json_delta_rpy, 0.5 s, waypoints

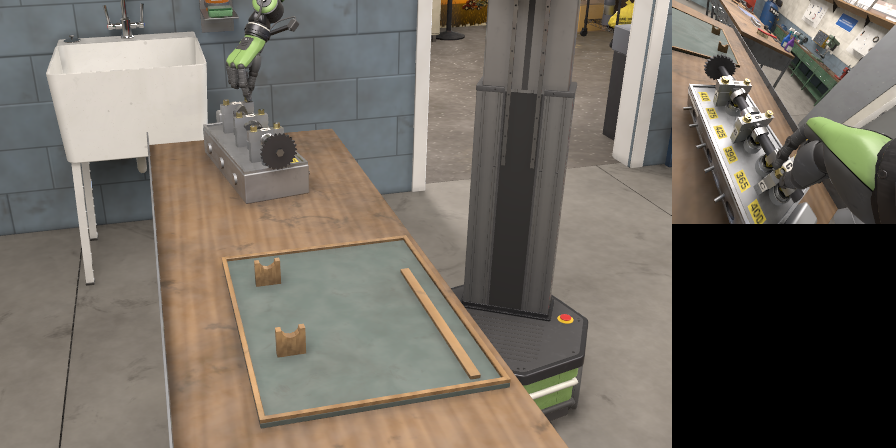R 385 -616 1018, 1 0 -100, 95 -31 1, 0, tips 6 39 125, 25 55 125, 7 45 70, -11 41 61. Base. Camera 2096 212 1562, -85 -30 -43, -33 94 -1

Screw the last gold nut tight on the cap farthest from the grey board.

{"arm": {"position": {"x": 0.5, "y": 0.7, "z": 0.0}, "thumb": {"thumb_x": 9.3, "thumb_y": 5.5, "thumb_z": -1.8}, "index": {"index_x": -4.6, "index_y": -4.0, "index_z": -1.4}, "middle": {"middle_x": 0.0, "middle_y": -0.1, "middle_z": -0.9}, "ring": {"ring_x": 0.0, "ring_y": 0.5, "ring_z": -0.3}}}
